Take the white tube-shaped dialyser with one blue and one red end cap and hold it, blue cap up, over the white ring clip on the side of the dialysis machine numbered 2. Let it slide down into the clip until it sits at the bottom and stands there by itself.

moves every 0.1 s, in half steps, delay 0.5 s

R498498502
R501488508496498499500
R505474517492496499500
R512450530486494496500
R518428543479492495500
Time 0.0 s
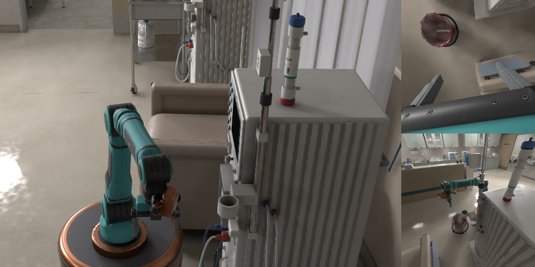C531 R469779567500600500600500509110

R526406557473488492500
R532392568467486491500
R537384575465482491500
R541382577463482490500
R544380580463480488500
R548380580464480486500
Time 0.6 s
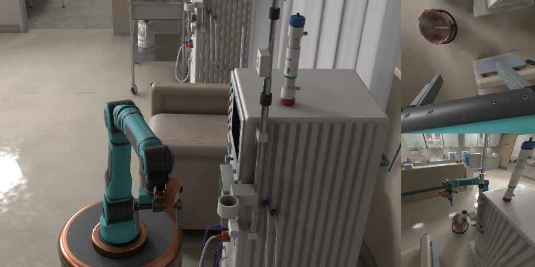C531 R471773570501600494599500512110

R552382583464478486500
R554384583464478486500
R558386586464478484500
R559386586466476485500
R563388587466476483500
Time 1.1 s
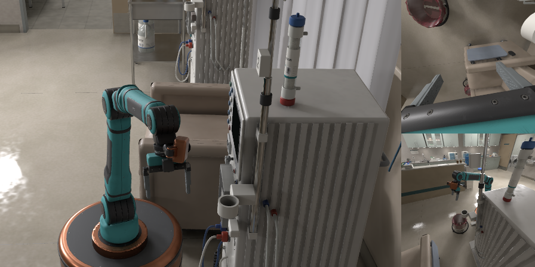C531 R479751584509595471597498524110

R567390587466474483500
R571394590468474483500
R575396593470472483500
R576400595476472484500
R580404595482472487500
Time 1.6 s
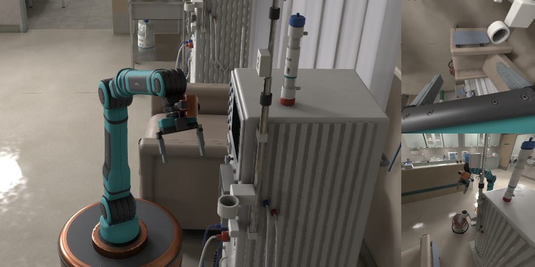C531 R491729600523584451592497539110

R584410596487474490500
R586414596493474493500
R590418599497474495500
R592422599497474495500
R596426600495472495500
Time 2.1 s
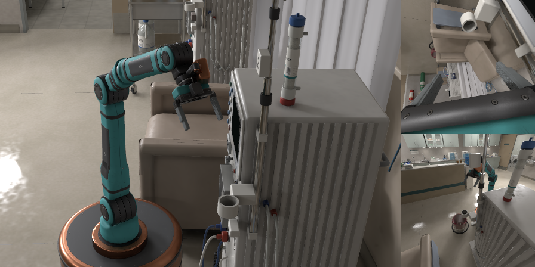C531 R505708617541569441583498555110

R600428599491472491500
R604430597488470486500
R606432597487470482500
R603440593485470481500
R596448586487472482500
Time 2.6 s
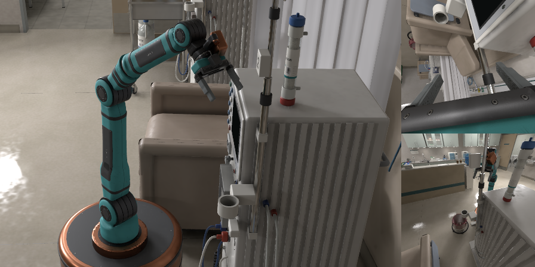C531 R523691635554564445573498569110

R582458571488476484500
R564468555492482487500
R543478537494488489500
R521486523
hold
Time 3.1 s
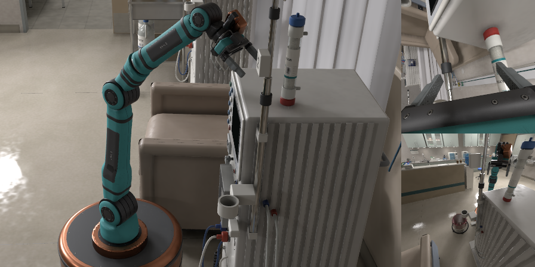C531 R544678654569555452558499582110

hold
hold
hold
hold
hold
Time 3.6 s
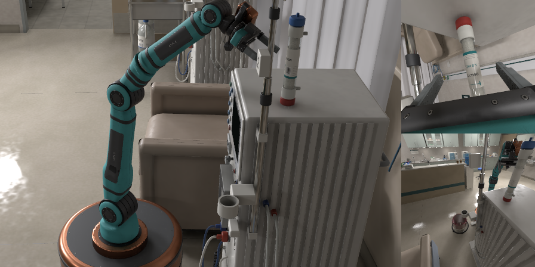C531 R557672664578546457548500588110

hold
R495494503
R493494505
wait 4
R515500494
R535502485
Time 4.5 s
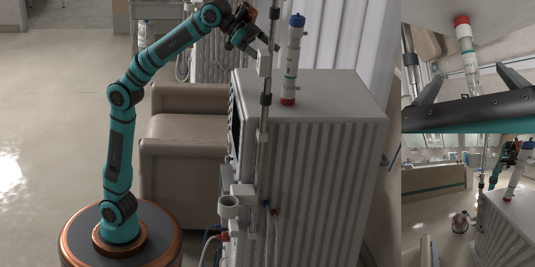C531 R557671665579545458547500588110

R559508475500498500500
R572510469500498500487
R572510469
R565506472500500500481
R550502479
R537500485
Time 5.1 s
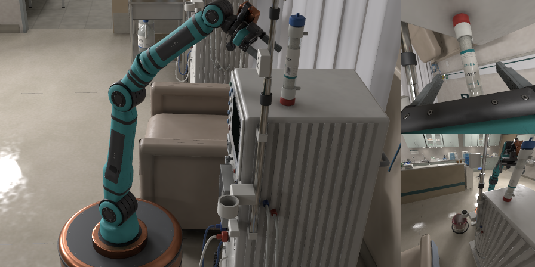C531 R560672663579545458547500588110

R519498493
R509498497
hold
R498496502500500500460
R498496502500500500460
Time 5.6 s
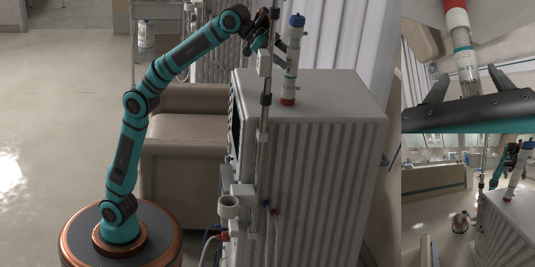C531 R574674657579546458547500588079

R498496502500500500460
R497498504500500500460
R495496503500500500490
R493486505500500500490
R491474507500500500490
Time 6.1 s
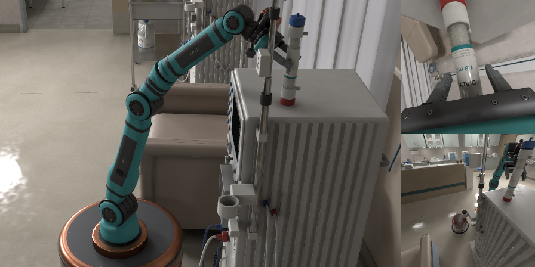C531 R576674656579546458547500588058

R482462509
R478458513
R480466511
hold
hold
hold
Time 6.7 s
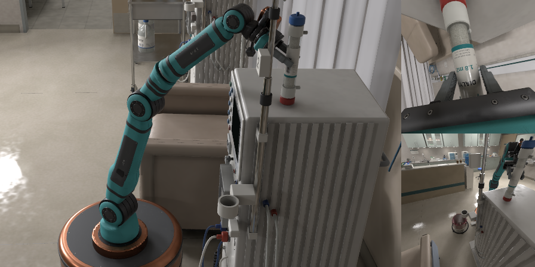C531 R575673656578546459547500588049

hold
hold
R480494499
R463490492498504498500
R436486482498506498500
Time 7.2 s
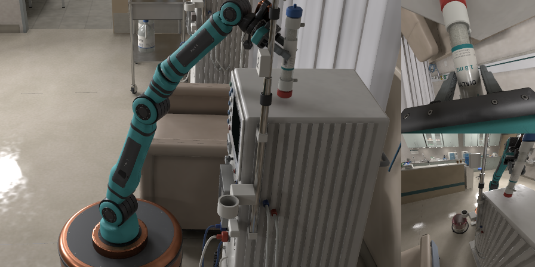C531 R573667658578546458547500588049

R413484472500510498500
R393484461500514500500
R378486449500518500500
R370488439500522500500
R367492431500524500500
R373502422500526500500
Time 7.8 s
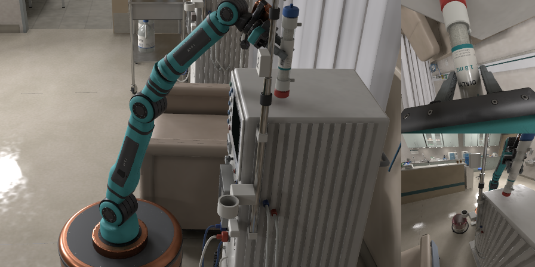C531 R569667656578545457548500588049

R378512414500526500500
R385522407500526500500
R392534402500526500500
R404548398500526502500
R417560398500526502500
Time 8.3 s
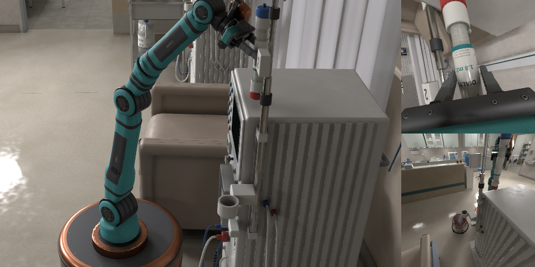C531 R546665646573545449558499582049

R433574398500522502500
R447588401500520500500
R464600405498516500500
R479610412498514500500
R498616423
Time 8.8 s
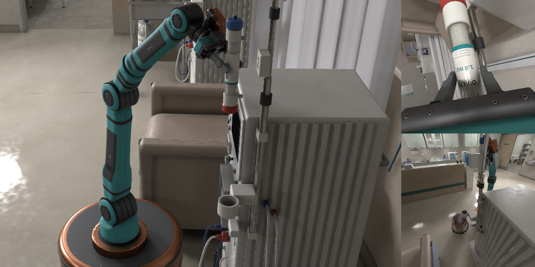C531 R524670628563545437571499571049

R514622435
R532626448
R542626462502498500500
R548616477
R547604487500496500500
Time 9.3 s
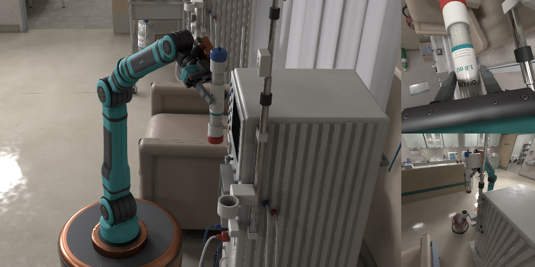C531 R514688608555545429579499561049

R539588496500496500500
R530572501500496500500
R517552505
R510536504
hold
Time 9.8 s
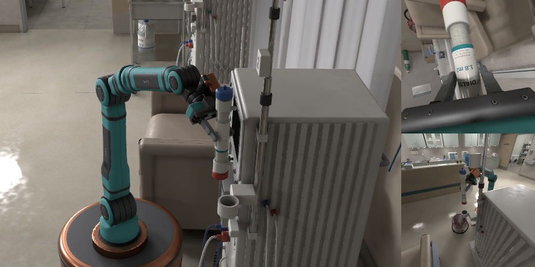C531 R520713597553545429580500560049

hold
R497500504
hold
hold
hold
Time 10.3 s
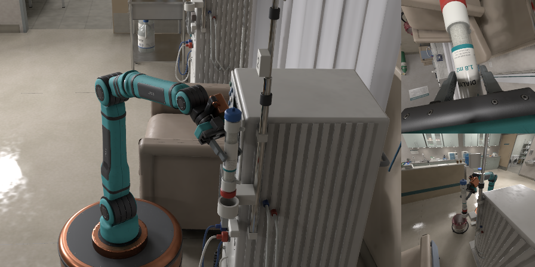C531 R526727596555546430579500561049

hold
R496498497
R497500493
R497504493
R498508498
R498510500
R498512502
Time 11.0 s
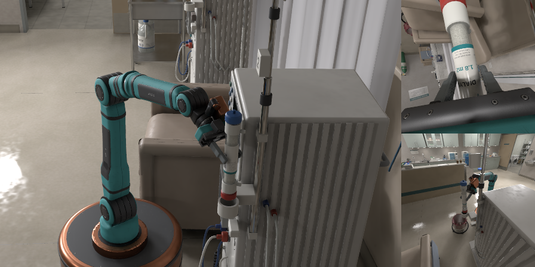C531 R527729596555546430579500562049

R498512502
R497512504
R497510504
R497512504
R498512502
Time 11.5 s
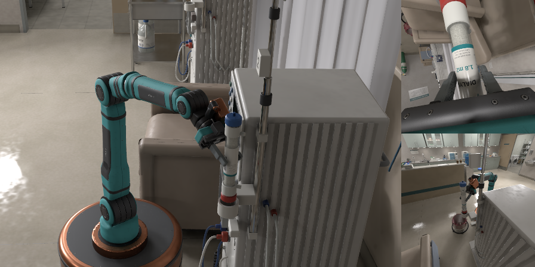C531 R527730595555546430579500562049

R498512502
R498510502
R497510504
R497512504
R498512502
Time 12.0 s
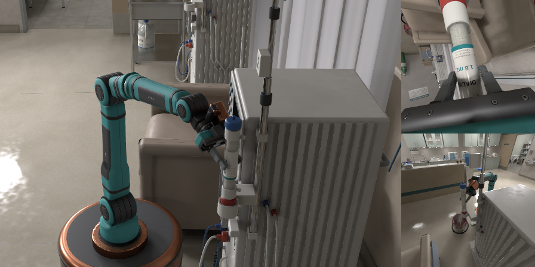C531 R527733595555546430579500562049

R496512501
R496512501
R497512504
R497512504
R498512502
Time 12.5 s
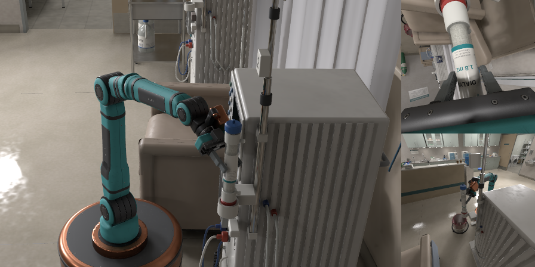C531 R527736595555546430579500562049

R498512502
R498512502
R498512502
R497512504
R497512504
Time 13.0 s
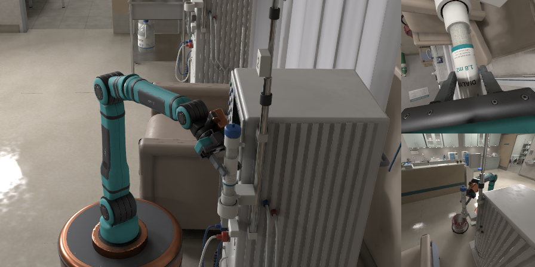C531 R527739595555546430579500562049

R498496502
hold
hold
hold
hold
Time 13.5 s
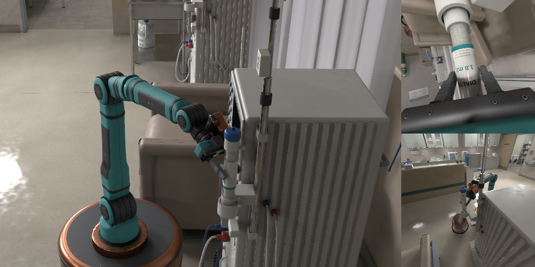C531 R527742595555545430579500562049

hold
R498496502500500500530
hold
hold
hold
R490498511500500500509
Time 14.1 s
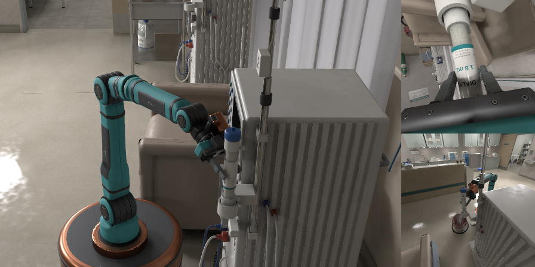C531 R527742595555546430579500562049

R478496527
R460490550502500500511
R438484575505500505500
R422478595511500508511
R413472604514500512500
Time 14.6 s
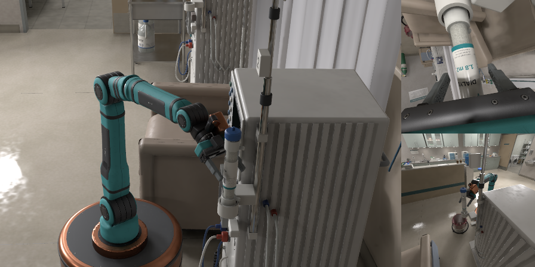C531 R527742595555546430579500562079

R415470604518500515500
R423466593518500515500
R437468579516500515500
R452472559514500512500
R467480541
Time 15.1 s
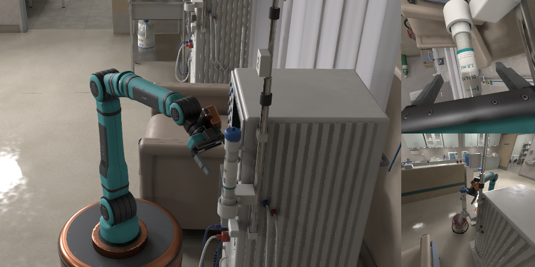C531 R519740605554548431579500562110

R482486524
hold
hold
hold
hold
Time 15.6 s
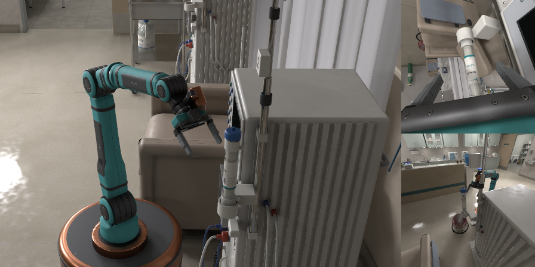C531 R505735622549560437579500562110

hold
hold
R500498502
hold
hold
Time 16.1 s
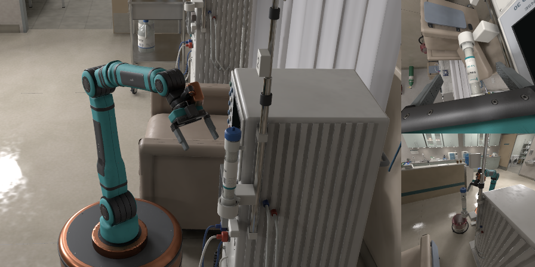C531 R503733625548563439579500562110

hold
hold
hold
hold
hold
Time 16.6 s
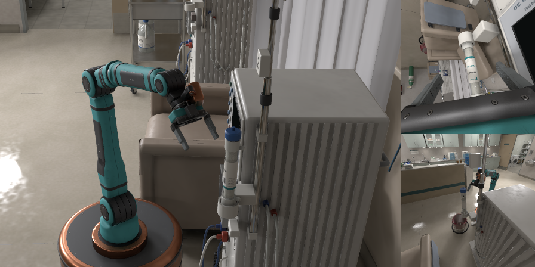C531 R503733625548563439579500562110

done
